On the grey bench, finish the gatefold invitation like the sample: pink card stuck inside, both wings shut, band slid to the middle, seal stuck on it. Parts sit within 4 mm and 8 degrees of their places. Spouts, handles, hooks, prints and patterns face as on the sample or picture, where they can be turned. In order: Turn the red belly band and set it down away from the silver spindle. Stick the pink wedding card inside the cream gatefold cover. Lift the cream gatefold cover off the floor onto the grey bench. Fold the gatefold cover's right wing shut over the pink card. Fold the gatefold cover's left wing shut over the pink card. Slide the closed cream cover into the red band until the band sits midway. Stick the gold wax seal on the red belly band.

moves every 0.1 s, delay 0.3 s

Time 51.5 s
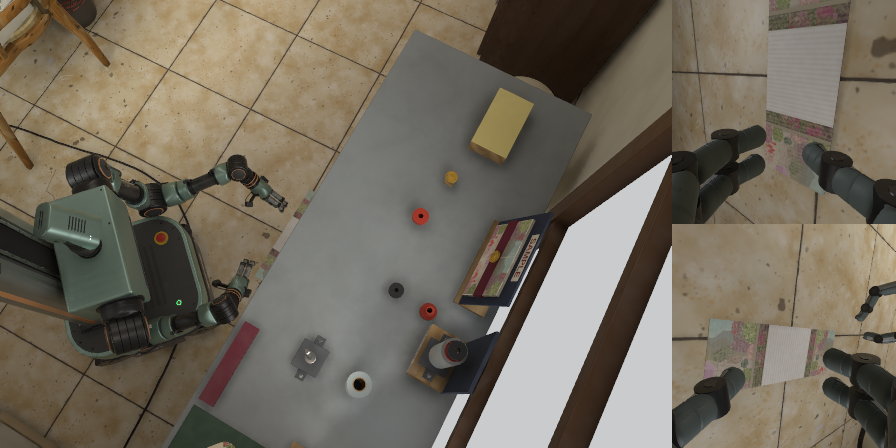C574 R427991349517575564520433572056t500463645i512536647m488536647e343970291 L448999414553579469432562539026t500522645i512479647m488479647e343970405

R528518509
R511507503
hold
hold
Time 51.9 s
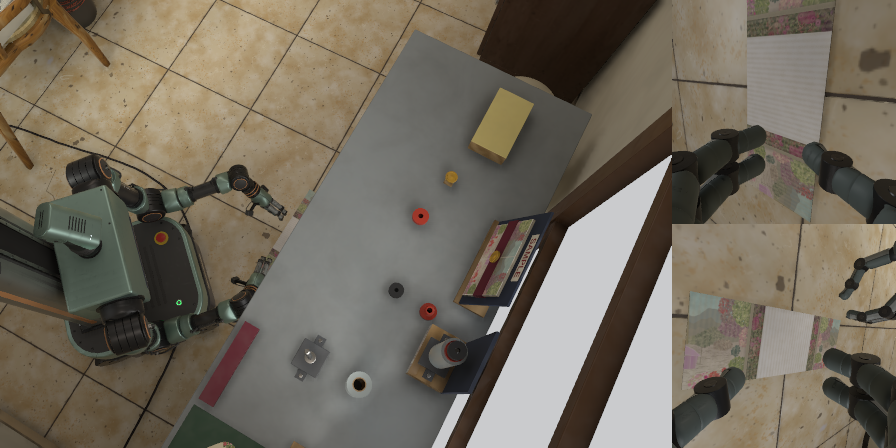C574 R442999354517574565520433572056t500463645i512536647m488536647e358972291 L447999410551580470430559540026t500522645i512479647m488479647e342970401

hold
hold
hold
R500499501
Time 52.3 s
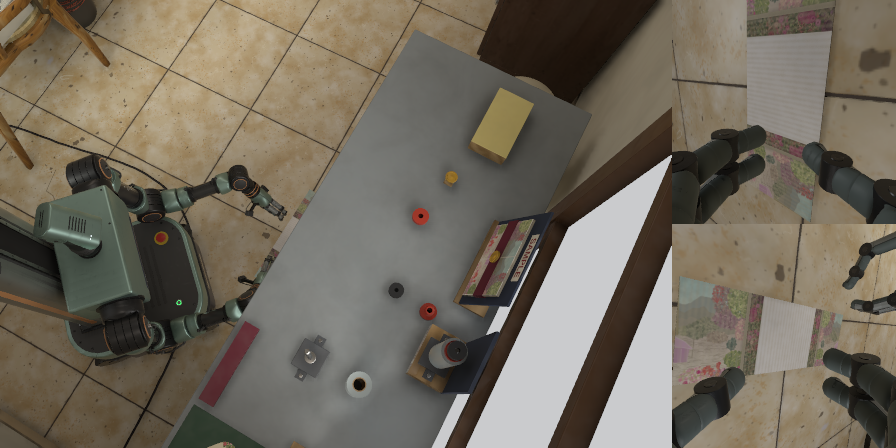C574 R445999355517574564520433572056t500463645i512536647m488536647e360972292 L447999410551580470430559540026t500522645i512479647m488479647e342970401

hold
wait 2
R500495500e500497499 L500496500e501497500
R500488500e500490499 L500489500e501489500
R500481500e500482499 L500481500e501482500
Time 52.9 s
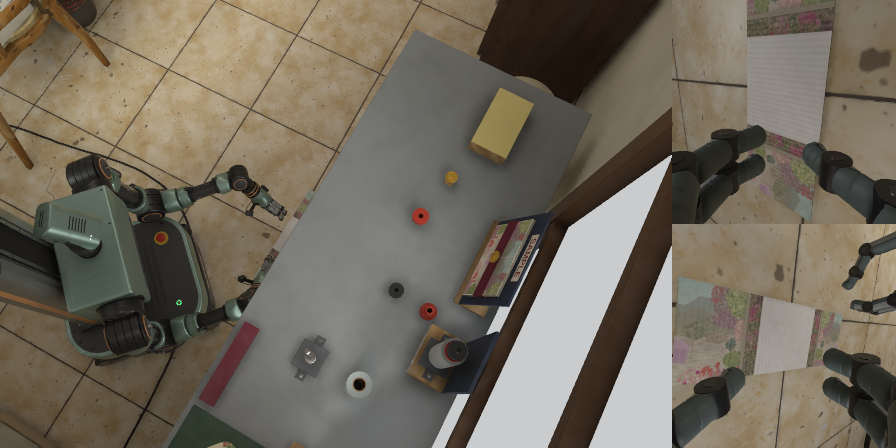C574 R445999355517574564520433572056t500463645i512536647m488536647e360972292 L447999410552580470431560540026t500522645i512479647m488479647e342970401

R499478500e500479499 L500478500e501479500
R499480500e500480499 L500480500e501480500
R500489500e500487499 L500488500e501487500
R500496500
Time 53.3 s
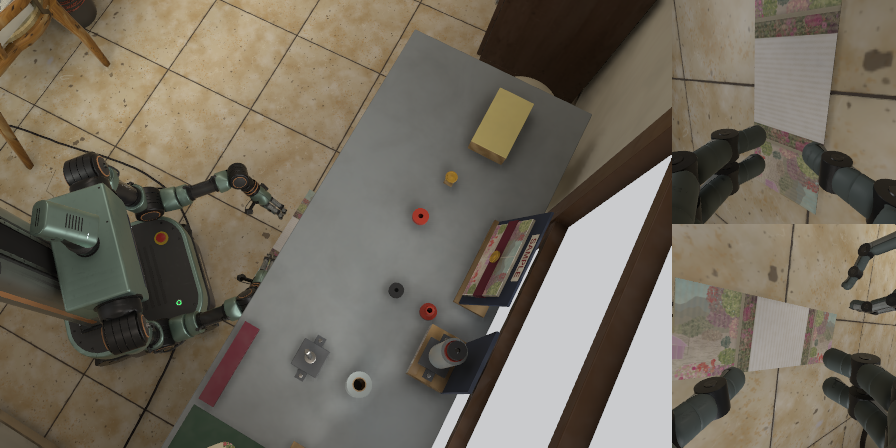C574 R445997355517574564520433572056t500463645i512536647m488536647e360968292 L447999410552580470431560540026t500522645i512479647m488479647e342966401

hold
hold
hold
R504503502 L499506498
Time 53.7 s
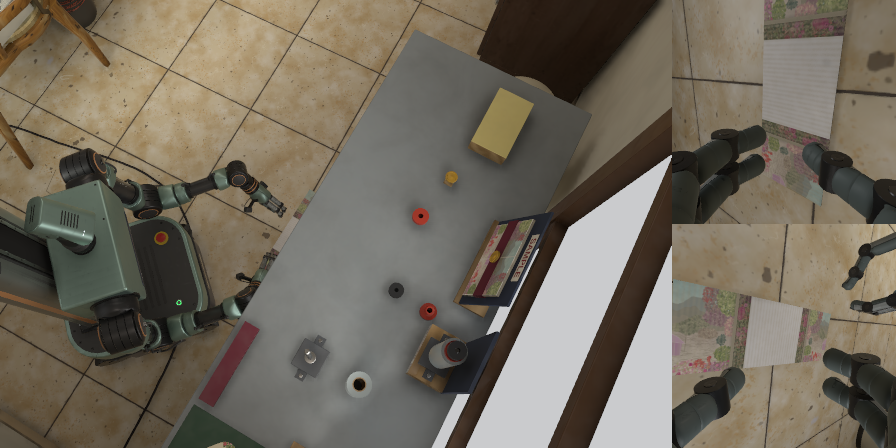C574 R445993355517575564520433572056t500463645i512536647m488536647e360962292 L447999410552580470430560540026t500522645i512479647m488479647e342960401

R509509506 L499516497
R517517511 L498529494501500501500
R524524515 L498538492501499502500
R528529517 L499541491
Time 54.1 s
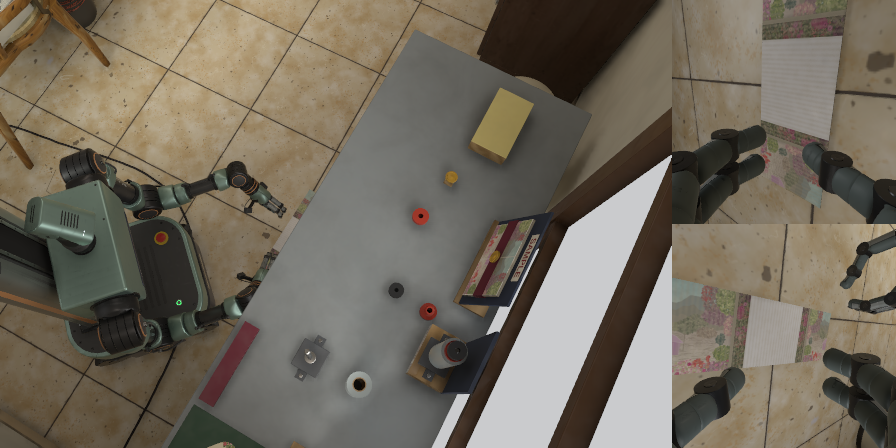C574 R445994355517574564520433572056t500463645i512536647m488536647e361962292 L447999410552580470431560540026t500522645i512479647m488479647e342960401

R529531518 L500538493
R530532519500500499500 L501532495501500500500
R530531519 L502523497
R528530518 L503515498
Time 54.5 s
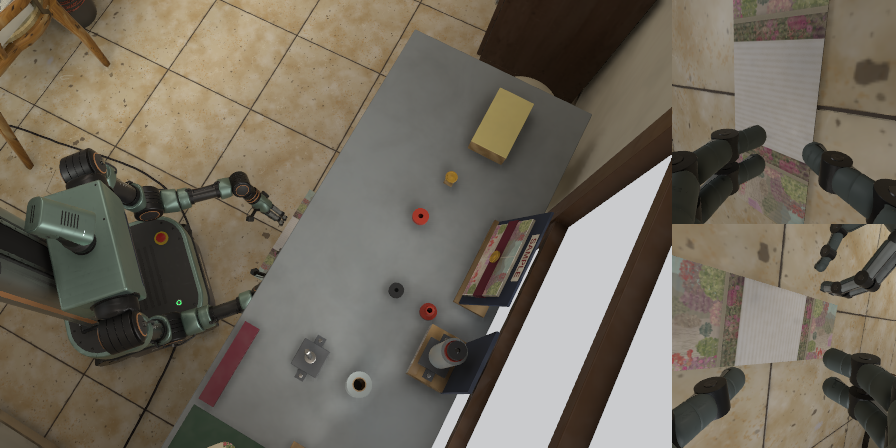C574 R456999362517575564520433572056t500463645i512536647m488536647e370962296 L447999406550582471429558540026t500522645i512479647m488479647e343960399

R523529515 L502509499
R516527510 L501504499
R509525505500500500500
R503522502
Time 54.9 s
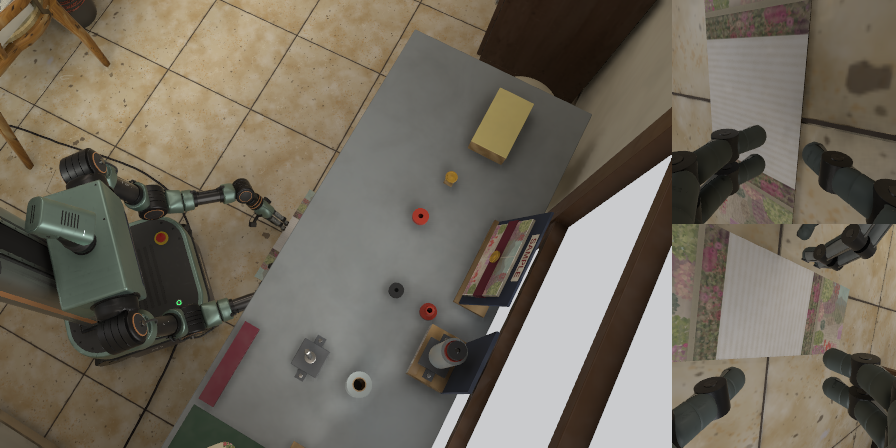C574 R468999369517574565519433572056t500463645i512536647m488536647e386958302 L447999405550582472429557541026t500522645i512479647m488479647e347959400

R500518500
R500513499
R500508499
R500503500
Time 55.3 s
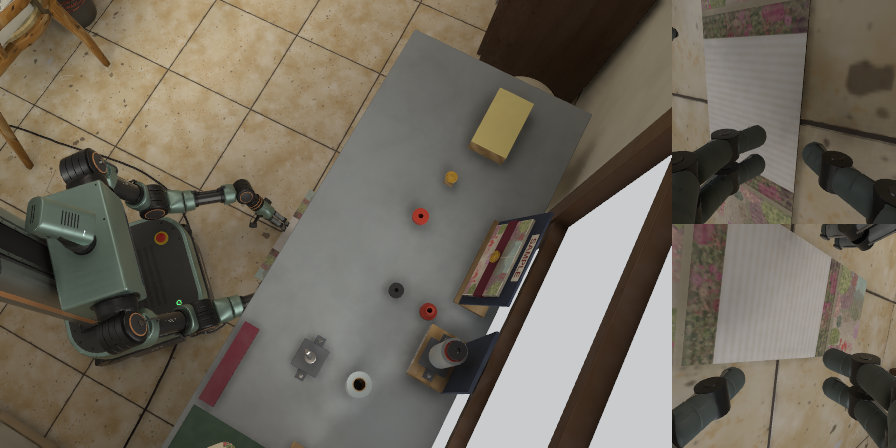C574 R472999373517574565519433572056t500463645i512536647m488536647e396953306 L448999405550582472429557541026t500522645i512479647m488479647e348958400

hold
hold
hold
R499502500 L501500500
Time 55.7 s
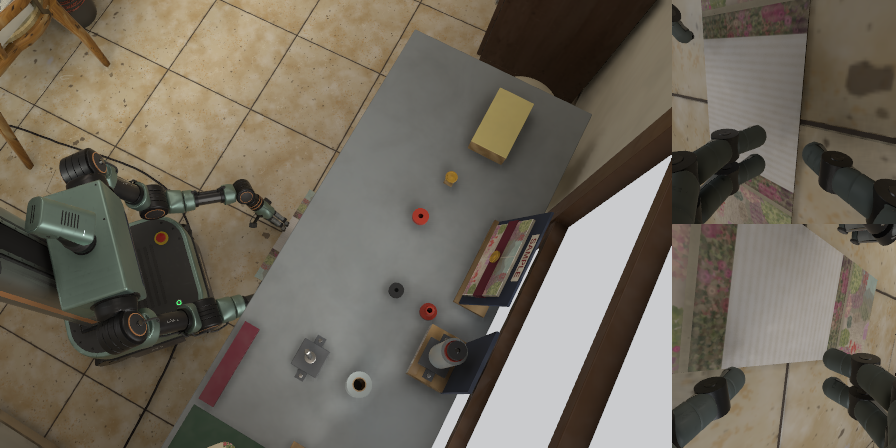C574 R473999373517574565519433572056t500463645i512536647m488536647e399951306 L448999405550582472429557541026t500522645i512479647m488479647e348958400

R499506500 L501502500
R499507501 L502505499
R500506500 L502506498
R499505500 L502505498
R500503500 L502504499
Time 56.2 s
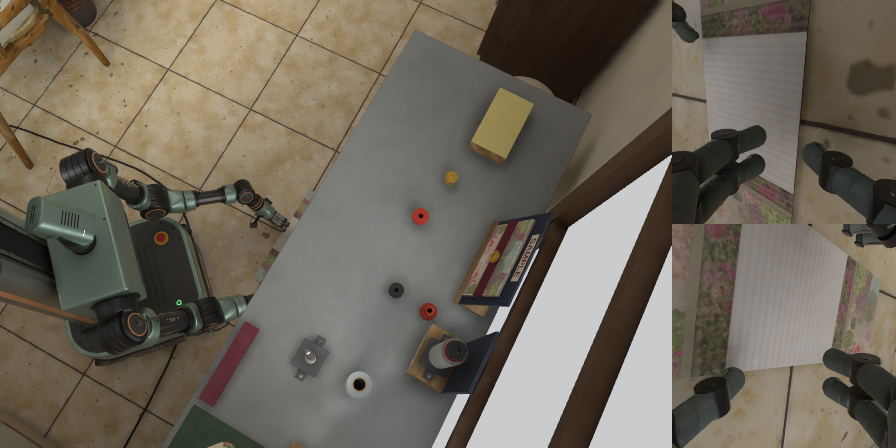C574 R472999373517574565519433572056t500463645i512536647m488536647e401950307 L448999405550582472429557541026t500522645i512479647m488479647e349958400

hold
Rt500498501
Rt500497501
hold
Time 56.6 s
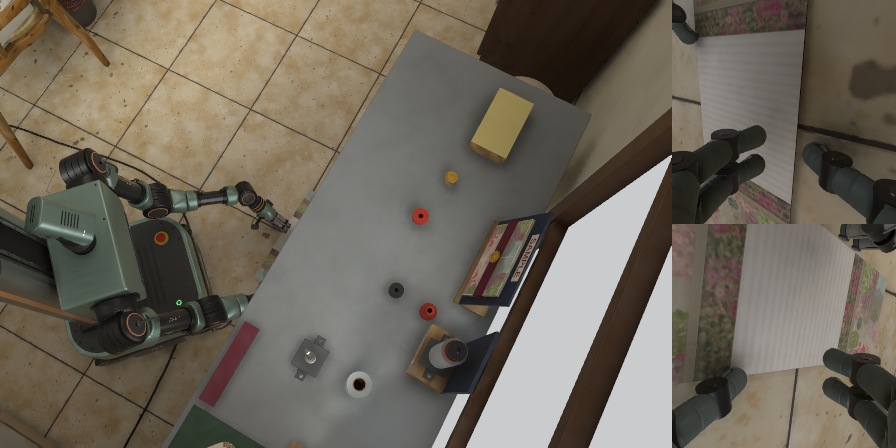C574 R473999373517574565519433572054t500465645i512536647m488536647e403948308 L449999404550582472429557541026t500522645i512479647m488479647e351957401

Rt500496501
L501500499
Rt500495501 L502501499499500499500
L503501499498500498500
Rt500494501 L503500499499500498500
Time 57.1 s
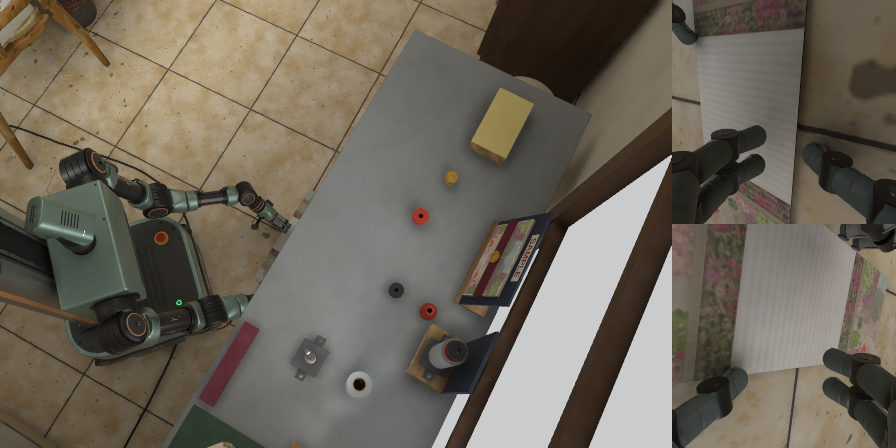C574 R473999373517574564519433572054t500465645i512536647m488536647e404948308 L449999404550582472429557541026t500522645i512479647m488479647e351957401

L502499499
Rt500494501
Rt500494501
Rt500493501
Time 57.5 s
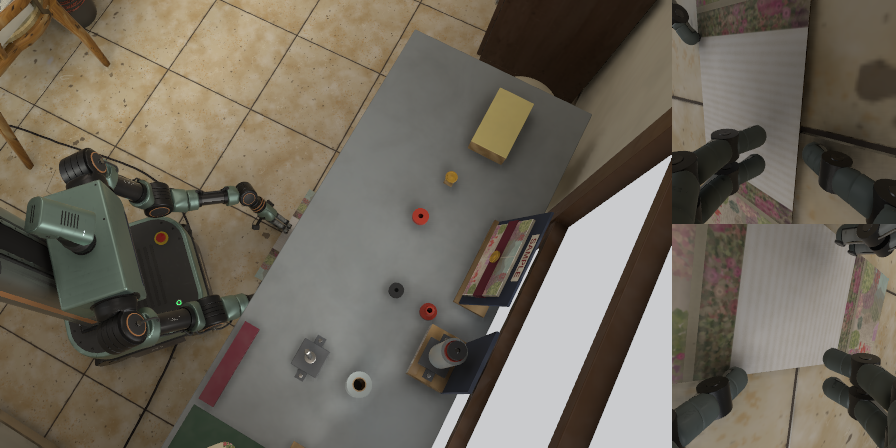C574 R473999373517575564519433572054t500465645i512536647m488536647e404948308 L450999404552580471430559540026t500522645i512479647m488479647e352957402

hold
R499501499501500500500
R499501499502500501500
R499501499502500502500 L501500499500500501500
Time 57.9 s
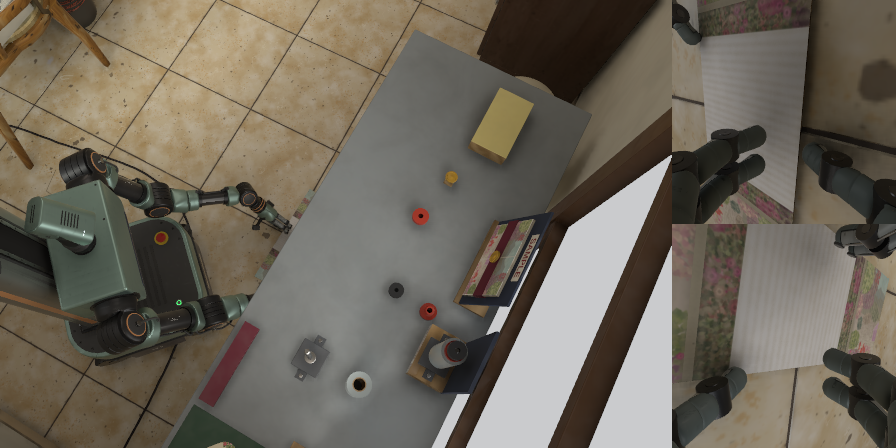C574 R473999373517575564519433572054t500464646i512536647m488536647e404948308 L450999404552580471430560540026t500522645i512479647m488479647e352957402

R499500499502499502500t500492501
R499501499502499503500 L501499499501500501500
R499501499502500503500t500492500 L501499500501500502500
R499501499501500502500e520481505 L501499500501500502500
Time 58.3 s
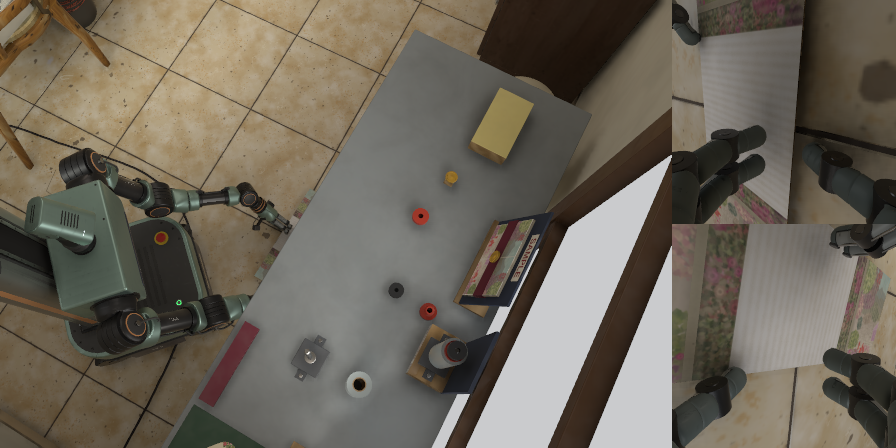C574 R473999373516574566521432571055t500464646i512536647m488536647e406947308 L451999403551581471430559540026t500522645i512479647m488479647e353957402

R498500498501500502500e523477507 L501500499501500501500
Re516484504 L501500499501500501500
hold
R497500498500500501500
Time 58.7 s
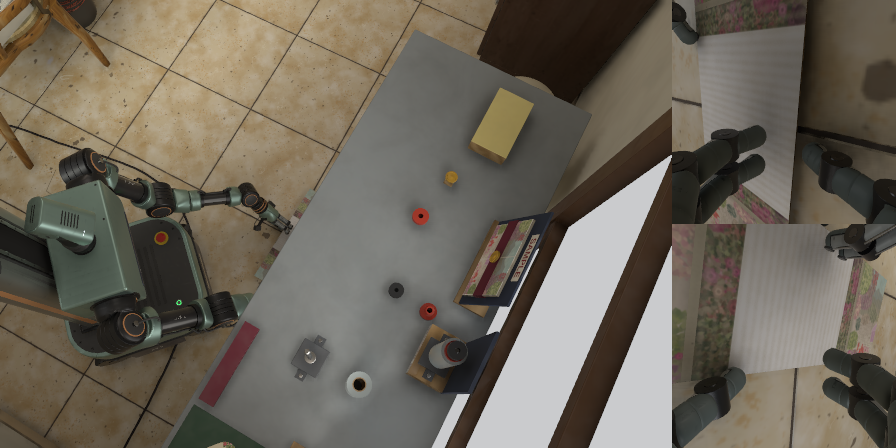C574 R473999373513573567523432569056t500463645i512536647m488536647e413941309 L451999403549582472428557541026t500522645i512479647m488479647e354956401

hold
hold
hold
Rt500495501 L501499500t500501501
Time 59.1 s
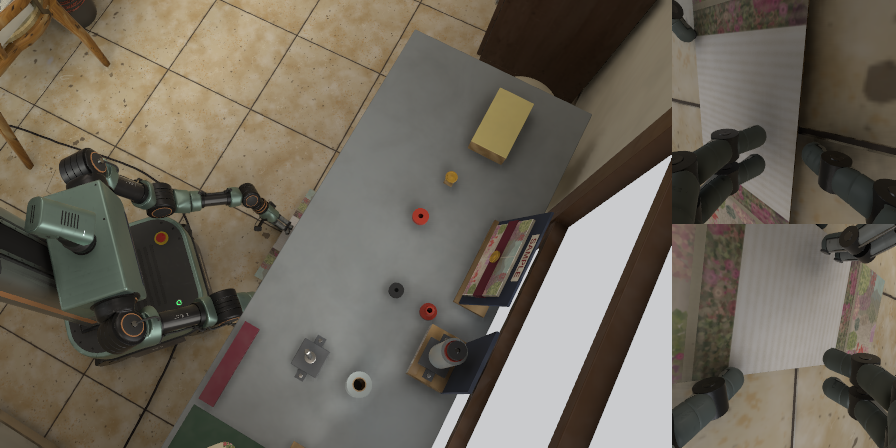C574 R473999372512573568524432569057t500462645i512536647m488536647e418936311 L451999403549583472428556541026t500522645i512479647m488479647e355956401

L502499499
L503499498
L503498497
Re487515495 L503496498499500499500
Re478523492 L502494499499500497500
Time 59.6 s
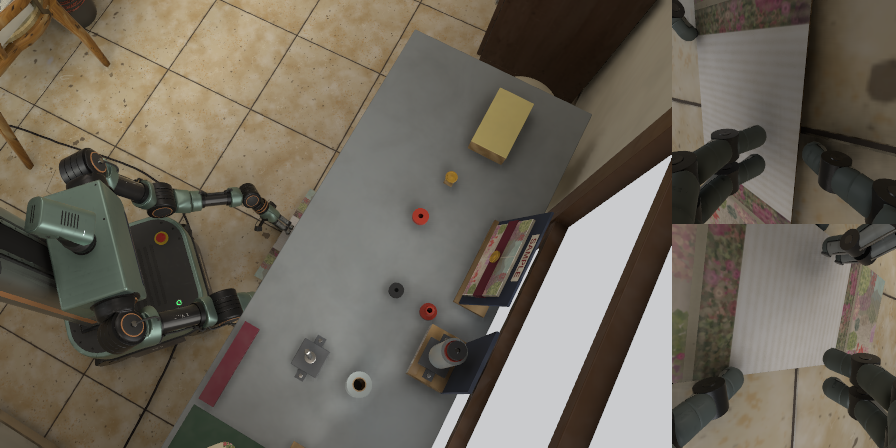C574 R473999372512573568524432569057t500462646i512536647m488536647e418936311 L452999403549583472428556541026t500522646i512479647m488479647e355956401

R498500499t500496501 L501493500498500496500t500499499
L500493499498500496500
L501492500498500496500
Rt500496500 L501493499497500496500
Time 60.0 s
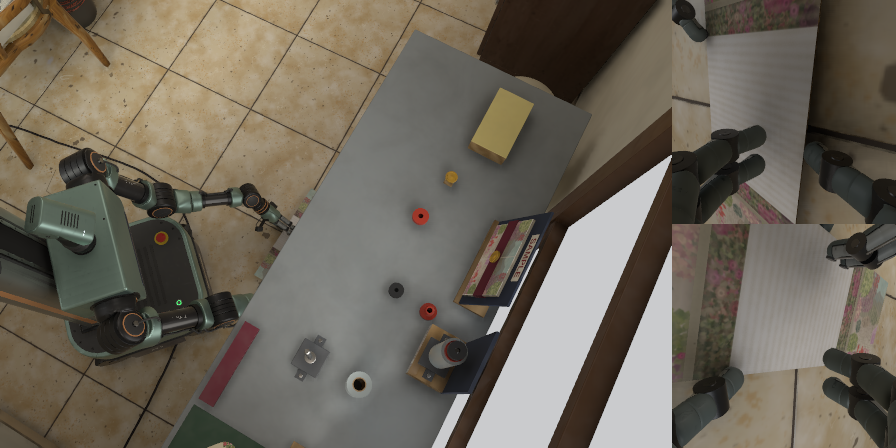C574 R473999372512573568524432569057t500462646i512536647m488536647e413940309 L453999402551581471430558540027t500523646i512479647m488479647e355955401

R497499500 L502492499497500495500
L503491498497500494500
L503491498497500494500t500499500
R498499499 L503492498497500494500
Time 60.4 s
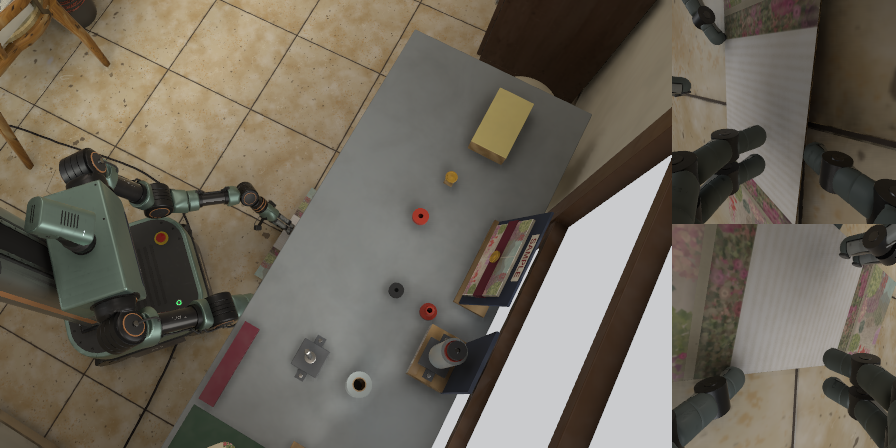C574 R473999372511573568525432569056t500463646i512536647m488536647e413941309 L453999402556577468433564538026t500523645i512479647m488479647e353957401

L503493497497500494500
Rt500497500 L503493498497500494500
L503494498496500494500
R498499500 L503495498496500494500
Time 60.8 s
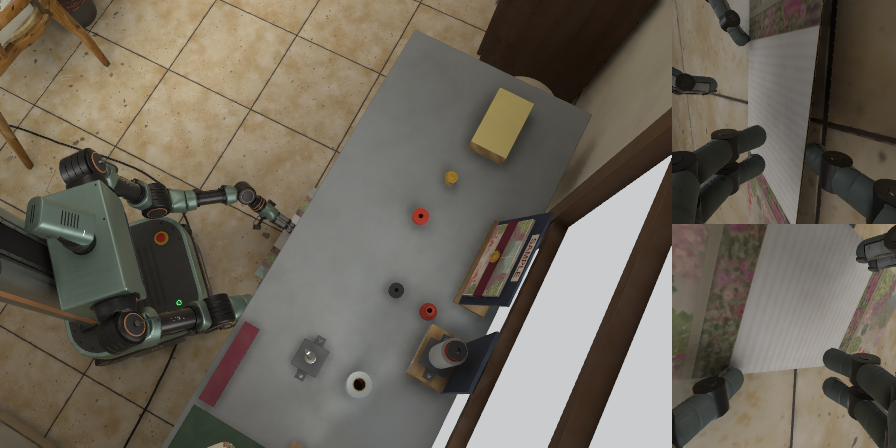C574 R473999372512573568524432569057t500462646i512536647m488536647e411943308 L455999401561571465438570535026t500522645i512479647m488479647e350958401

Rt500497500 L503495498497500494500
Rt500498500 L503494499497500494500
L502495499497500495500
L502497499498500496500
